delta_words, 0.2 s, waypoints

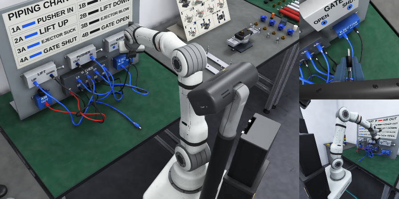R -55 992 1327, -11 87 48, 98 0 22, 12. Base. Camera 1222, 3 69 72, 100 -4 0

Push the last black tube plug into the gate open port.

R left 20 down 2 away 25 ccw 17 close 11 B501500500
